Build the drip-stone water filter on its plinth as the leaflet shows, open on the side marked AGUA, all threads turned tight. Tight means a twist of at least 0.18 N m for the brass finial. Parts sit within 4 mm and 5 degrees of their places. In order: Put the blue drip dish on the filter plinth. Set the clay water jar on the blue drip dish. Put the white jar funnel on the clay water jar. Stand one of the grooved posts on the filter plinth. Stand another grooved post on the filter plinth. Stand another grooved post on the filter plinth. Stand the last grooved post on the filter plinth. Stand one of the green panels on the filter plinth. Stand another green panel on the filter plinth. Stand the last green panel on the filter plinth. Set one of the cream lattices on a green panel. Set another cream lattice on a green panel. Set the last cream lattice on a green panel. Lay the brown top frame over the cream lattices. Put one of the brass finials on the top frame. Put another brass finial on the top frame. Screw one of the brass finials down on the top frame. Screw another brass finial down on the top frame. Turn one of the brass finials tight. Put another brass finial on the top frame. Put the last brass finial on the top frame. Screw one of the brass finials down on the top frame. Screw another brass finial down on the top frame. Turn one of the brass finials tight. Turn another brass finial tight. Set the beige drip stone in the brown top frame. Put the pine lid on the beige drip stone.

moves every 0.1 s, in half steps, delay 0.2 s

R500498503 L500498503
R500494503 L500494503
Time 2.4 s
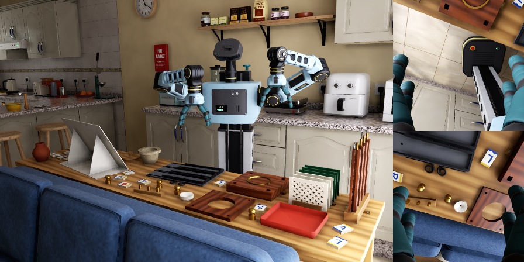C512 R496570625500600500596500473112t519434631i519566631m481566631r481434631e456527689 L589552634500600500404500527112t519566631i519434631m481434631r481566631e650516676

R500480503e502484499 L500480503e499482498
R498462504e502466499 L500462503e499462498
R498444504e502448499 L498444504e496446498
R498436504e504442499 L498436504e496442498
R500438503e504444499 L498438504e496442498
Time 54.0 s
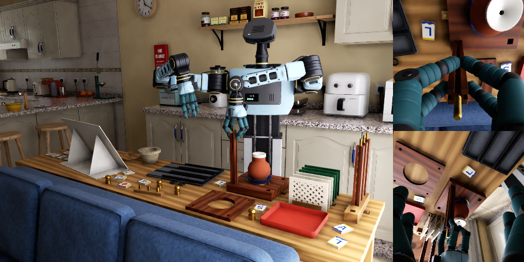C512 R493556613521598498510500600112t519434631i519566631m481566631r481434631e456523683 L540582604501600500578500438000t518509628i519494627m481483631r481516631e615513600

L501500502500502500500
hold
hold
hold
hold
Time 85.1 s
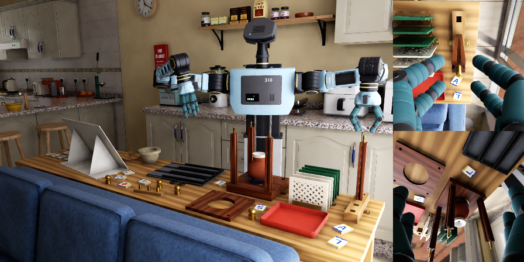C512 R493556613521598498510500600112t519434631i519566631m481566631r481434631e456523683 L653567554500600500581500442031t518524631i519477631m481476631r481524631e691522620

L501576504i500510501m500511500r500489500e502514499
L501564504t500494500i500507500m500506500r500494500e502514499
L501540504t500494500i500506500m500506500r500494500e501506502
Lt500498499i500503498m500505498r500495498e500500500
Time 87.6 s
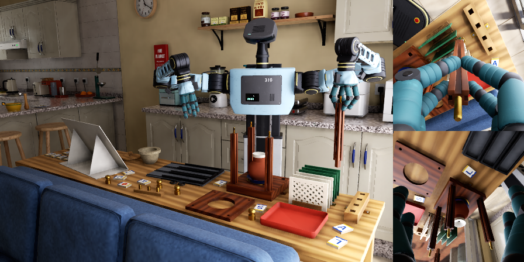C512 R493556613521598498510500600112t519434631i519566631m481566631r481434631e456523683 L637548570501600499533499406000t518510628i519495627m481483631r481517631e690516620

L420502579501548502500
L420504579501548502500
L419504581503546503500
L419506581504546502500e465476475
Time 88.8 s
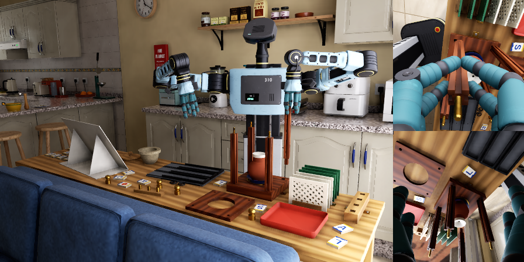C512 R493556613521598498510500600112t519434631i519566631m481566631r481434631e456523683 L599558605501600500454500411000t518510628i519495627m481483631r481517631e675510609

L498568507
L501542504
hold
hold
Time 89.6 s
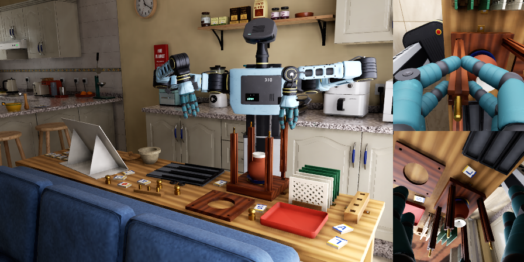C512 R493556613521598498510500600112t519434631i519566631m481566631r481434631e456523683 L597573607500600500442500419000t518510628i519495627m481483631r481517631e673515606

L501500504
L502502509500498500500
L504504510
L504506507
L503510503498498501500
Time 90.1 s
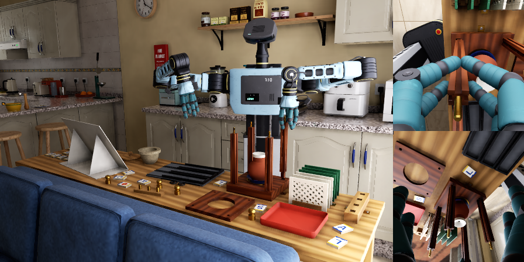C512 R493556613521598498510500600112t519434631i519566631m481566631r481434631e456523683 L597573607500600500442500419000t518510628i519495627m481483631r481517631e673516606

L501514502
L501522502
L501530502e497506497
L500540500
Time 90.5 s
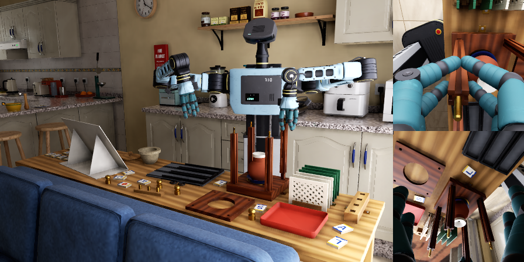C512 R493556613521598498510500600112t519434631i519566631m481566631r481434631e456523683 L597575608500600500443500418000t518510628i519495627m481483631r481517631e673516606

L502544499
L502536499
L503524500
hold
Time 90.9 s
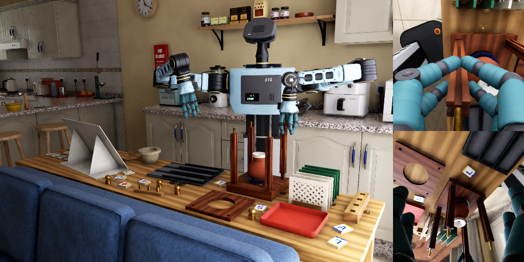C512 R493556613521598498510500600112t519434631i519566631m481566631r481434631e456523683 L597580608500600500443500418000t518510628i519495627m481484631r481517631e673518605

hold
hold
hold
L501500502
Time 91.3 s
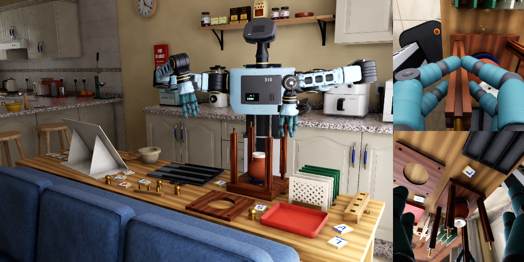C512 R493556613521598498510500600112t519434631i519566631m481566631r481434631e456523683 L597582608499600500443499418000t518510628i519495627m481484631r481517631e673518605

L501494502
L501492502
hold
hold
hold
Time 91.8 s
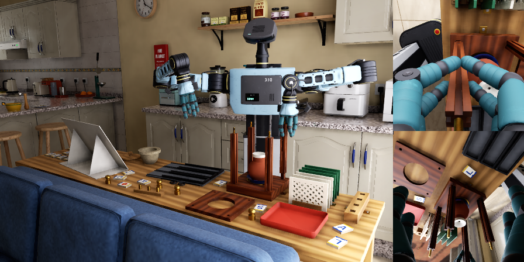C512 R493557612521598498510500600112t519434631i519566631m481566631r481434631e456523683 L597581608500600500443500418000t518510628i519495627m481484631r481517631e673518605

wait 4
L503500500
hold
hold
hold
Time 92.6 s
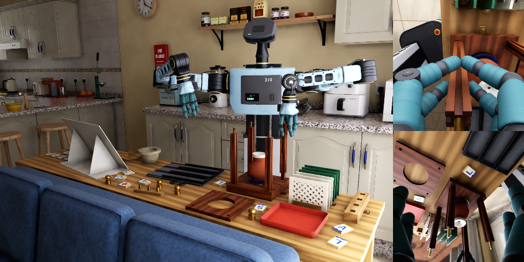C512 R493556613521598498510500600112t519434631i519566631m481566631r481434631e456523683 L597581608500600500443500418000t518510628i519495627m481484631r481517631e673518605

L503496503500496500500
L502492506500490500500
L502488506500486500500
L502488506500486500500
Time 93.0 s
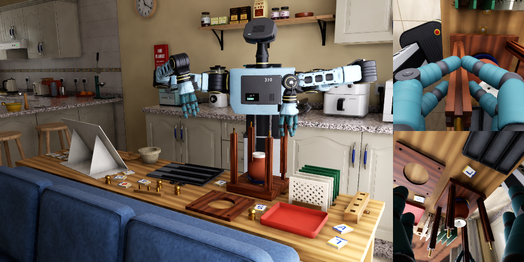C512 R493556613521598498510500600112t519434631i519566631m481566631r481434631e456523683 L597581607500600500443500418000t518510628i519495627m481484631r481517631e673518605

hold
L501496504
hold
hold
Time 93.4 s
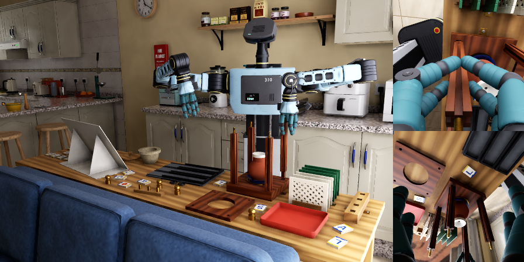C512 R493556613521598498510500600112t519434631i519566631m481566631r481434631e456523683 L597579608500600500449500414000t518510628i519495627m481484631r481517631e673517605

hold
L501502502500506500500
L500504500500512500500
L500512500
L500518500
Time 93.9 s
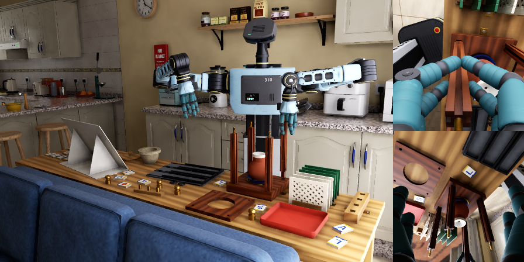C512 R493556613521598498510500600112t519434631i519566631m481566631r481434631e456523683 L597579608500600500449500414000t518510628i519495627m481484631r481517631e673517605

L501520502
L501516502500502500500
hold
hold
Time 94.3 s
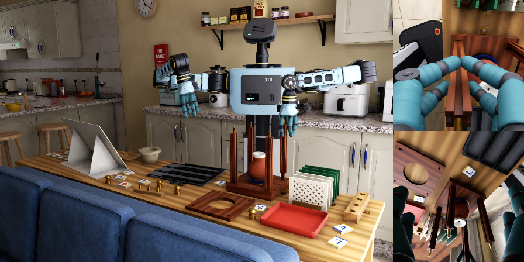C512 R493556613521598498510500600112t519434631i519566631m481566631r481434631e456523683 L597582608500600500445500416000t518510628i519495627m481484631r481517631e672519605

hold
hold
L503510500
L503520500500500503500
L504530499
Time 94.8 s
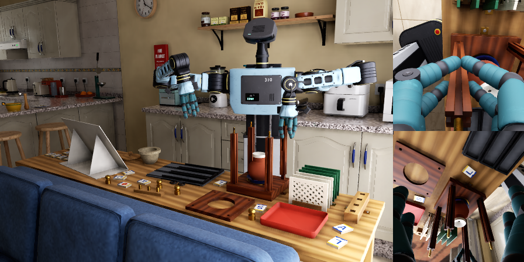C512 R493556613521598498510500600112t519434631i519566631m481566631r481434631e456523683 L597583608501600500445500417000t518510628i519495627m481484631r481517631e672519604

L504532502
L503524500e499504498
hold
hold
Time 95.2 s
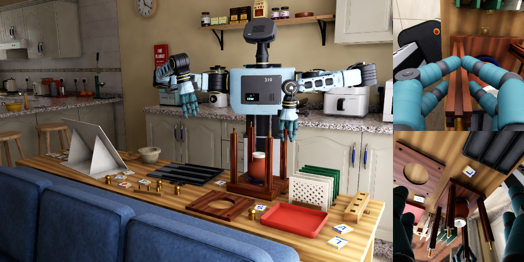C512 R493556613521598498510500600112t519434631i519566631m481566631r481434631e456523683 L597587608500600500445500417000t518510628i519495627m481484631r481517631e673521604

hold
hold
L503500500499500498500m500513495
L503498500497500497500t500504501i500496501m500508497r500492497
Lt500511502i500487503m500498499r500501499
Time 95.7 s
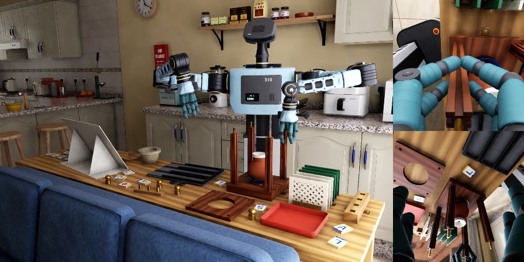C512 R493556613521598498510500600112t519434631i519566631m481566631r481434631e456523683 L597589608499600500445500417000t518510628i519495627m481484631r481517631e673521604

Lt500515503i500481504m500492500r500508500
Lt500512502i500483503m500491500r500509500
Lm500492500
Lt500502500m500496500r500503500
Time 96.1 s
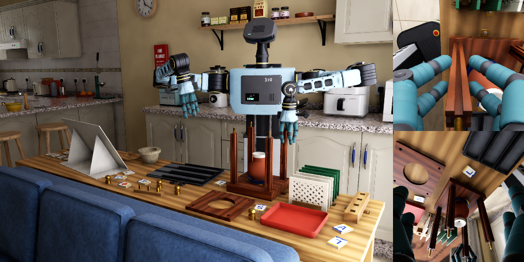C512 R493556613521598498510500600112t519434631i519566631m481566631r481434631e456523683 L597589607501600499445500417024t518522631i519482630m481479631r481521631e672521604

Li500498500m500499500
L501486502
L501466502
L501442502
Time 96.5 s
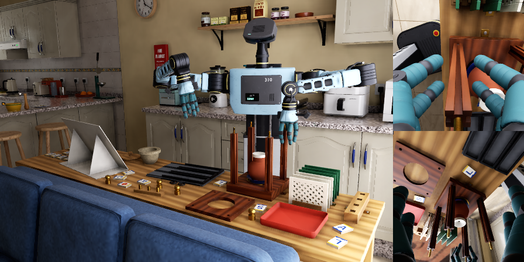C512 R493556613521598498510500600112t519434631i519566631m481566631r481434631e456523683 L597589607501600499445500417035t518525631i519475631m481474631r481526631e672521604

L501426502
L501416502
L501412502
L505418496e502468511
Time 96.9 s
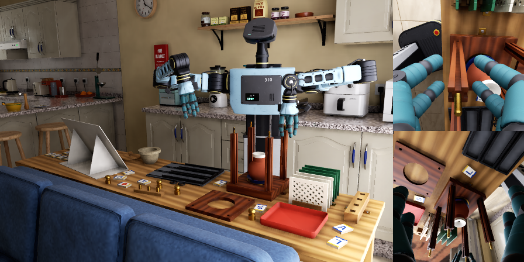C512 R493556613521598498510500600112t519434631i519566631m481566631r481434631e456523683 L597579607500600499445499417035t518525631i519474631m481474631r481526631e673518605

L509430487502502499500e508474512
L515464468t500495500i500510500m500510500r500490500e511492509
L523510451e519514507
L530554434501502502500t500495500i500505500m500505500r500495500e524534506
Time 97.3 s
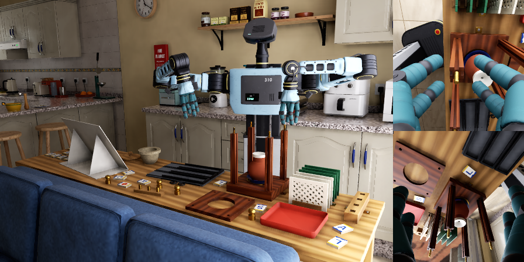C512 R493556613521598498510500600112t519434631i519566631m481566631r481434631e456523683 L598566606501600499444499417035t518525631i519475631m481475631r481525631e674513607

L534584429t500495500i500504500m500504500r500496500e522542504
L535600427500502500500t500498499i500502499r500498499
L536606429t500496499i500508498m500508498r500492498
L535606430497502500500t500498499i500502499m500502499r500498499
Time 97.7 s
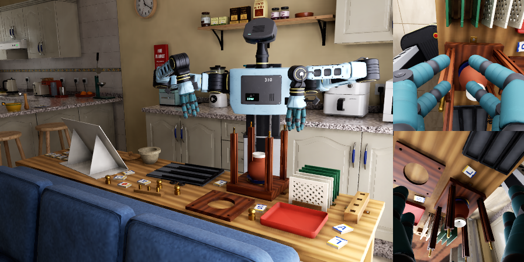C512 R493556613521598498510500600112t519434631i519566631m481566631r481434631e456523683 L602574595500600501443501418019t518518631i519483631m481483631r481517631e677517608

L535608430498502501500t500495499i500506498m500505498r500494498
L532600436498502501500t500500501i500500501m500500501r500500501
L528584444t500498500i500504499m500505499r500496499
L521560460497502500500t500501501i500496502m500496502r500504502
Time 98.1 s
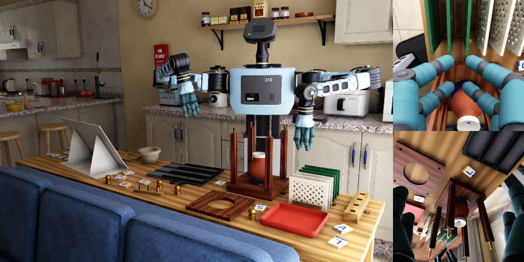C512 R493556613521598498510500600112t519434631i519566631m481566631r481434631e456523683 L608592583500600501442501418010t518515630i519488629m481488629r481512629e679524608

Li500496501m500496501
hold
L501504502
Lr500501500
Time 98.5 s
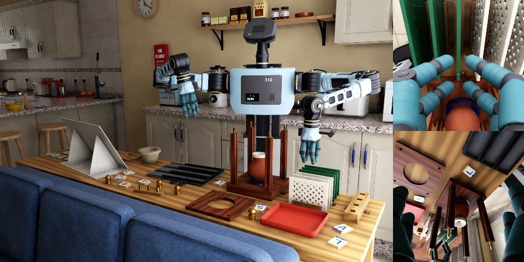C512 R493556613521598498510500600112t519434631i519566631m481566631r481434631e456523683 L611602577500600501442501419013t518515631i519486631m481486631r481514631e679529607

hold
hold
hold
L501514502e499498498
L501528502498498501500e493502495
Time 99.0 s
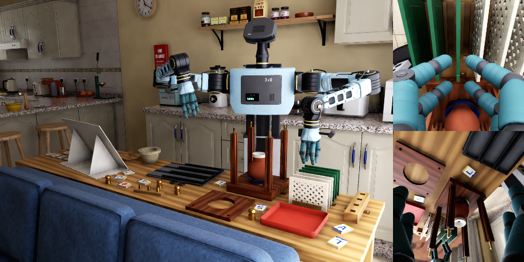C512 R493556613521598498510500600112t519434631i519566631m481566631r481434631e456523683 L611602577500600500442500419015t518515631i519485631m481485631r481516631e679529607

L501544502
L501550502
L501550502
L501542502t500495500i500505500m500505500r500495500
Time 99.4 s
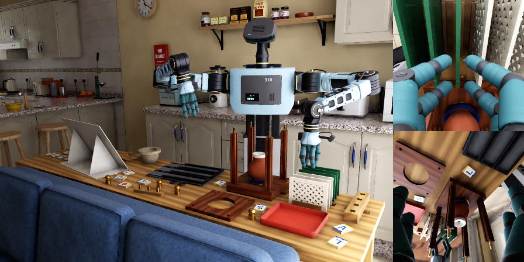C512 R493556613521598498510500600112t519434631i519566631m481566631r481434631e456523683 L611607577500600500442500418015t518515631i519485631m481485631r481516631e678529607

L500528503
L503516503t500495500m500505500r500495500
Lt500495500i500505500m500505500r500495500
L501502502t500495500i500505500m500505500r500495500
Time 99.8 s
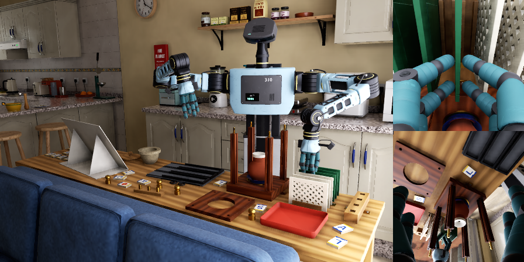C512 R493556613521598498510500600112t519434631i519566631m481566631r481434631e456523683 L611614577500600500442500418008t518512631i519488631m481488631r481513631e677532606

Lt500500499i500500501m500500499r500495500
Lt500495498i500507497m500507497r500493497
Lt500490495i500514493m500515493r500487493
Lt500487494i500520489m500521490r500482490
L501486502r500482490
L501462502m500519490
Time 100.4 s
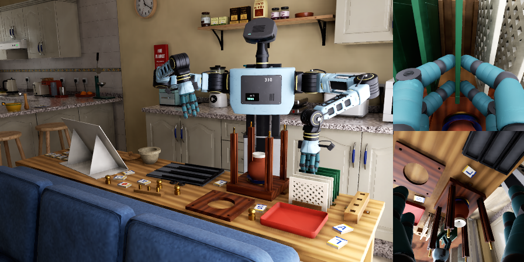C512 R493556613521598498510500600112t519434631i519566631m481566631r481434631e456523683 L611614577500600500442500418002t518508631i519490631m481490631r481508631e677533606

L501428502
L500398503
L500376503
L501364502e505452509
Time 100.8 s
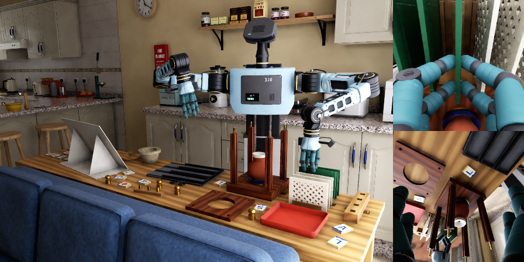C512 R493556613521598498510500600112t519434631i519566631m481566631r481434631e456523683 L611611576499600500442500418000t518508631i519491631m481491631r481508631e678531607

L500362503502494499500
L497364505502482499500
L491372508502470499500
L479380513502458499500
